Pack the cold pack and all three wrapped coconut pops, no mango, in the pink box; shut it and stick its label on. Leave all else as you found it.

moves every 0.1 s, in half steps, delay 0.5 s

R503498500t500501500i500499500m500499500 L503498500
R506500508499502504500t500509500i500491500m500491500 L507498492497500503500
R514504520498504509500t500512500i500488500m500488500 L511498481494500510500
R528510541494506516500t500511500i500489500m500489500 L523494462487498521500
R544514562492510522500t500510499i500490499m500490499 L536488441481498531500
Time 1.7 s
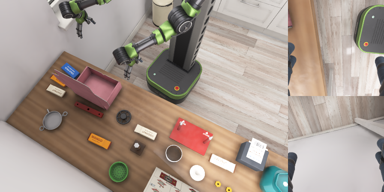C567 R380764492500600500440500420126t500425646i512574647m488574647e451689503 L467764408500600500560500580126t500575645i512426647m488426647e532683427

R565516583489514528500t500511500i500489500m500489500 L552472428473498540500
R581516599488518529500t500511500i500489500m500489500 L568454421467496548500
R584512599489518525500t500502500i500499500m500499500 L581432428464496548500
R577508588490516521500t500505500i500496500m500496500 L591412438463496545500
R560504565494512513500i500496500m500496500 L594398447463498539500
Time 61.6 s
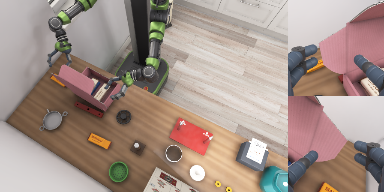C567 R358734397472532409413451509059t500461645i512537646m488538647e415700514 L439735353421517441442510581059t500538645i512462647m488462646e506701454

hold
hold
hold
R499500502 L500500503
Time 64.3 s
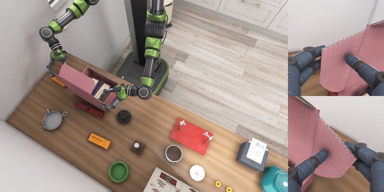C567 R357738385488535407407464498023t500479646i512518647m488520647e404700501 L428739342413512453452493587027t500523645i512479647m488479647e501697430

R516506519478524473500t500514495 L506500524497478497500t500490496i500507497m500509497
R516506519480524472500i500492497m500491497 L505500525497478497500t500484494i500511495m500513496
R516506519483520477500i500493498m500490497 L503498527498482496500t500484493i500512495m500513496
R514504517489514482500i500493498 L503498524498486499500t500486494i500511495m500512496
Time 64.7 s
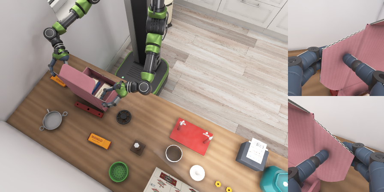C567 R358738386485525404403478510019t500480645i512515646m488517646e406700504 L429739344418513444443494582020t500519646i512484647m488479647e503699438

R509504514494510489500t500509497m500489496 L503496515500490500500i500510496
R508502509i500493497 L502498510t500490496i500510496
Lm500510496
Rt500510496m500488495
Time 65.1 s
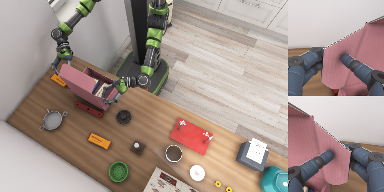C567 R360739389476516404403494523005t500488642i512509644m488512645e410700508 L430740347425513435434496575012t500515644i512488646m488483646e504700447

R502500501500500500500
hold
hold
hold
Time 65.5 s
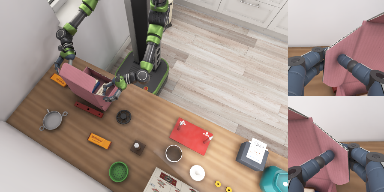C567 R362739391471514405405503529003t500489643i512508644m488511645e412700511 L431740350429514431430496571005t500511643i512491645m488486645e506700453

R516502509 L501500520
R532502515 L501502538500498500500
R547504519 L497504556
R557504520 L490504563500498500500t500492497m500510496
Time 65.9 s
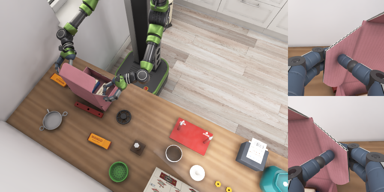C567 R362739391471514405405504530003t500489643i512507644m488511645e412700511 L431740350429514430429496571005t500511643i512491645m488486645e506701453

R558504513t500507498i500493498m500487495 L482504564500498500500t500494498i500510496
R559504506500502500500m500488495 L473506559500498500500t500495499
R555506498i500493498 L467506551t500494498i500510496m500508498
R549508495t500508497i500492498 L468510543i500510496
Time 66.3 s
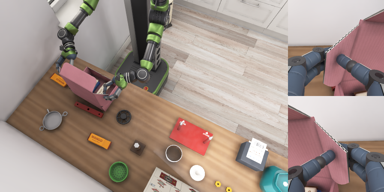C567 R364740392471514405405504530001t500491642i512507644m488510645e413700512 L431740352430514430429496570001t500508642i512492645m488487645e506700455

R542514507497500503500t500509496i500492497 L482516540497500500500t500492497i500511496m500505499
R534524522t500510496 L497524540496500502500t500491496
R529532533495498503500m500491496 L513534540495500503500
R528538538495498503500t500511495 L518540540495500503500t500489495m500503499
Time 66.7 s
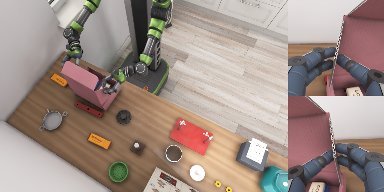C567 R372741394470514406405504531000t500491643i512506644m488508644e416700517 L428741361431514429428497569000t500508642i512493644m488491643e509700462

R525542538495498503500i500491497m500492497 L520544538495502503500
R522546535496498505500 L518548534496502502500
R521548534496498505500 L519550530496502502500
R518550531496498505500 L519552527494502500500
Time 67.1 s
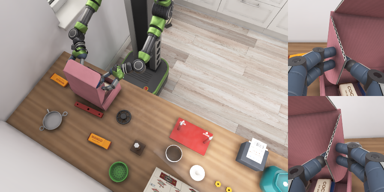C567 R378743395469512406405503532000t500490644i512507644m488506644e417699520 L426743367431512428427497569000t500509644i512492645m488493644e512700465

R513546527495498503500 L517550520496502502500
R509540521 L515544513496502502500
R504532517497498503500 L512536508496500502500
R502526513497498503500 L509528505496500502500
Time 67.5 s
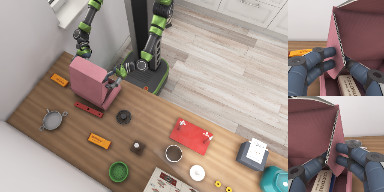C567 R381749401469508405405503532000t500490644i512507645m488506644e418699522 L430749373431508428427497569000t500509644i512492645m488493644e512699467

L506518502
hold
hold
hold
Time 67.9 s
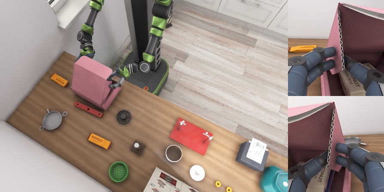C567 R383755405469505405405502531000t500490644i512507644m488506644e418699522 L433756376431505428428498569000t500509644i512493644m488493644e512700466

R503502500t500509496i500494498m500494497
R503502503t500503499i500498500m500498499
R508502507500500500500t500499500i500501500m500501500
R512500516500502500500t500498500i500502500m500502500
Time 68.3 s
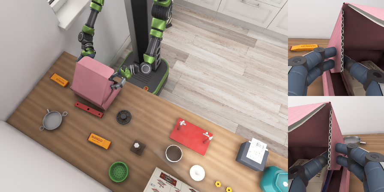C567 R383758406469503405405501531000t500490644i512506644m488506645e417699520 L434759377431503428428499569000t500509644i512493644m488492644e510700464

R524500537500506500500t500497500i500503500m500503500
R538498557502510501500t500496500i500503500m500503500
R557494578506506500500t500487501i500514501m500515501
R574486591513498501500t500479501i500526500m500526500
R593474597523480498500t500473501i500534499m500532500
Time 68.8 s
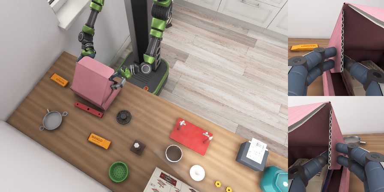C567 R383758407469503405405501531002t500489644i512508645m488508645e418699520 L434759377431503428428499569000t500509644i512493644m488492644e510700464

R606460595531464498500t500479500i500523500m500522500 Lt500488495m500506498
R605450578541452501500i500511500m500511500
R593446557549446511500i500501501
R568440522554442526500
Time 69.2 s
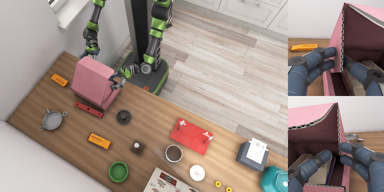C567 R390758416465505406406501535020t500481645i512517646m488517646e421698528 L434759376431503428428499569000t500509644i512493644m488492644e510700464

R541438493558440540500
R518434468559442551500
R502434449559450557500
R489436430555472558500
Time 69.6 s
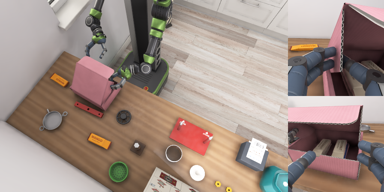C567 R406752429483521404401497517069t500457645i512544646m488543646e430690546 L434759377431503428428499569000t500508644i512493645m488492645e510700464

R481440409550498559500
R474444393542522558500
R473450384534538556500
R474472395526538544500
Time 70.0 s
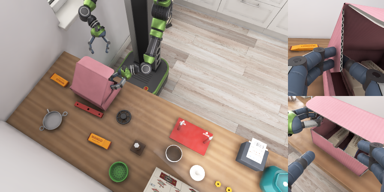C567 R415743429506549413405477481070t500456645i512543647m488543646e430688550 L434759377431503428428499569000t500508644i512493645m488492645e510700463

R477498414521532531500
R479528439521520513500
R480544456521510500500
R482546471521504491500
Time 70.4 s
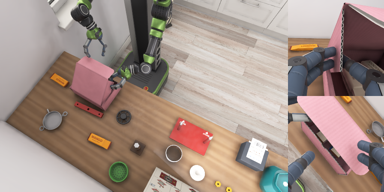C567 R411735415490570430416456468070t500456645i512543647m488543646e415696537 L434759377431503428428499569000t500508644i512493645m488492645e510700464

R486538480519500490500
R491526486
hold
Rt500500501
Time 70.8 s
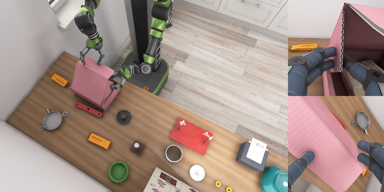C567 R407735402468575442419446475070t500456645i512543647m488543646e410700516 L434759376431503428428499569000t500508644i512493645m488492645e510700464

hold
hold
L500500503t500491496i500508498m500505498
L502500504t500497498i500503499m500502499
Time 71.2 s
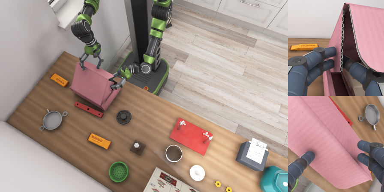C567 R405741398471582450417453471070t500456645i512543647m488543646e410700507 L434759377431503428428499569000t500508644i512493645m488492645e510700464

Rt500499500 L505500510t500501500i500499500m500499500
L508500518500498500500t500502500i500498500m500498500
L520500538500492500500t500503500i500497500m500497500
R500500503500502500500 L531500556500486500500t500504500i500496500m500496500
L544502568500480500500t500513501i500486501m500487501
L557504563502478501500t500521501i500479501m500479501
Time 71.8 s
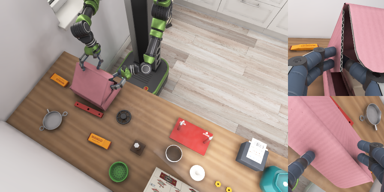C567 R405741398471582450417453471070t500456646i512543647m488543646e410700506 L434759377431503428428499569000t500509644i512493645m488492645e510700464

L565512522506480505500t500521501i500479501m500480501
R500500500 L573520471508486509500m500486500
L576526418511492515500t500507500i500492500m500493500
L580532387512498516500
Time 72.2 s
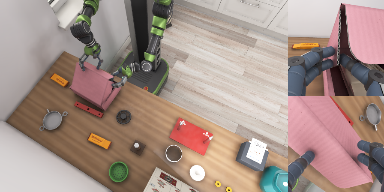C567 R405741398471582451417453471070t500456646i512543647m488543646e410700506 L436759381433504426426499567006t500512644i512489645m488488645e513699468

Rt500500499 L583536368515502516500
L583534365517502514500
L565520376522504508500
Rt500501500 L539504394528504501500
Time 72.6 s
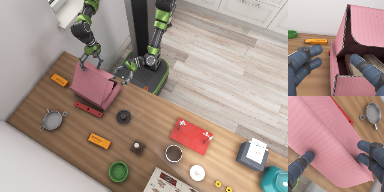C567 R405741399471582451416453471070t500456646i512543647m488543646e410700506 L446761386441504419419496559048t500534646i512468647m488468646e515697476

Rt500501500 L498480426536508486500
L461460456542510473500
Rt500501501 L432442478547512461500
L410426488552514455500
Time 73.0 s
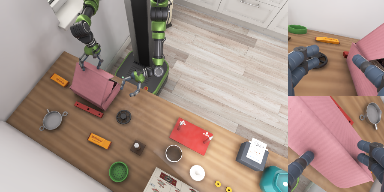C567 R405741399471582451416454471071t500455645i512543647m488543646e410700506 L458766367441505419420485558054t500536646i512465646m488465646e506700458

L397416490557514449500
L390412489560516446500
Rt500501500 L387410487563516446500
L387412487564516444500
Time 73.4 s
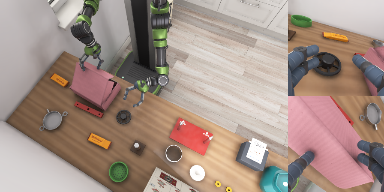C567 R405741398471582451416453471070t500456645i512543647m488543646e410700506 L461766353438521424421478558054t500536646i512465646m488465646e506700449

L386422488560514446500
L385442493553512448500
Rt500501500 L381476500539510455500
L376520509521508463500
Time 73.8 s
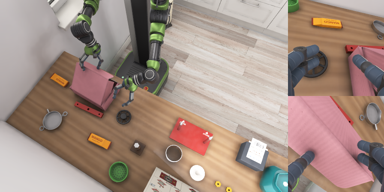C567 R405741399471582451416453471070t500456646i512543647m488543646e410700506 L445755352443557441421482559054t500536646i512465646m488465646e506700455

L373558515506506471500
L371582518497506476500
Rt500502500 L378594519493506481500
R500504503499500502500 L392596520490504484500
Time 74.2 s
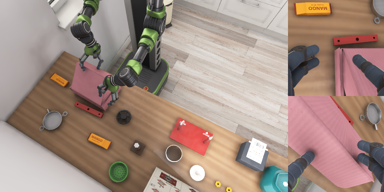C567 R405741398471582451416454471070t500456646i512543647m488543646e410700506 L428744350460586468421486560054t500536646i512465646m488465646e498699436

R499512502496500502500 L419596520492504488500
R499524502493500505500 L452588519
R499536502489500506500t500501500 L480574517
R502548504482502511500 L498554517
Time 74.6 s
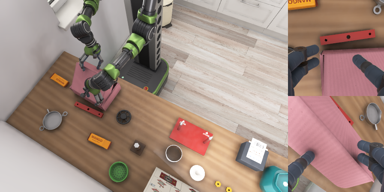C567 R405741398471582451416453471070t500456646i512543647m488543646e410700506 L408750351477595477422495562054t500536646i512465646m488465646e485693424

R503554505477502514500 L507534514
R505558507471502518500
R505558510471500518500t500499500m500499501 L503508505
R506556511478500513500
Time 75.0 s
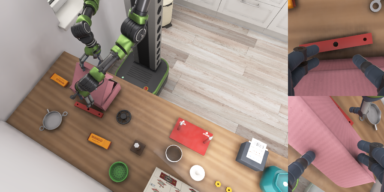C567 R405742398471581450417453472069t500457645i512543647m488543646e410700507 L394765354484595474423504564054t500536646i512465646m488465646e473687418

R505550510485500508500
R505540507495500503500 L502500501
R503528505500500500500m500498500 Lt500501500
R503516503m500497500
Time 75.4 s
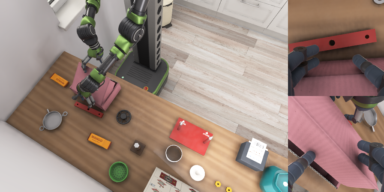C567 R405750399465574442420445478069t500457645i512543647m488544646e410700513 L394772356484595474423505564054t500536646i512465646m488465646e471686417

hold
Rt500501501
Rm500496500
hold
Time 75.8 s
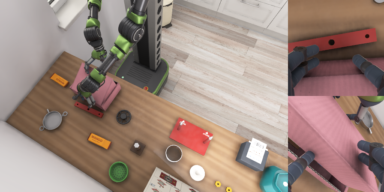C567 R406758400461566435423438483071t500456645i512543647m488544647e409700519 L393773356484595474423504564054t500536645i512465646m488465646e471686417

R500500500t500497500i500504500m500500499
R502500504504500495500m500501500
R505502512512500492500t500496500
R509506521522500487500m500501500
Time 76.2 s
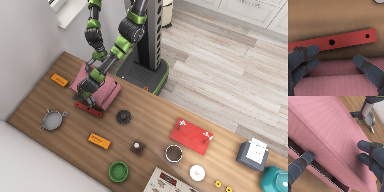C567 R406760400462566436423438483071t500455645i512543647m488544647e409700519 L394773356484595474423504564054t500537645i512465646m488465646e471686417

R512510526529500482500
R513520527531500482500i500501500m500499500
R515528529530500481500t500501500
R513534525523500486500
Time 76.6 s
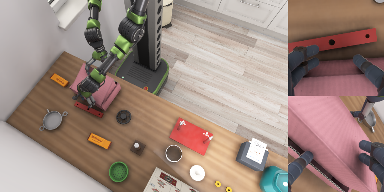C567 R406760401462567436423439482076t500453646i512546647m488545646e409700519 L394773356484595474423504564054t500537645i512465646m488465646e471686417

R510538519516502490500m500495501
R507536514
R505534510m500494501
R505526507m500493500
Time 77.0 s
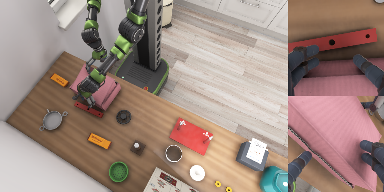C567 R408762404469579447418449473080t500451646i512547647m488550646e410700516 L394773356484595474423504564055t500537645i512465646m488465646e471686417

R503520505
hold
Rm500493500
hold
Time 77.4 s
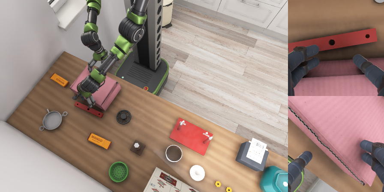C567 R409768407473585454416456469080t500452646i512547647m488550647e410700513 L394773356484595474423504564055t500537645i512465646m488465646e472686417

R502502501
Rm500492500
hold
hold
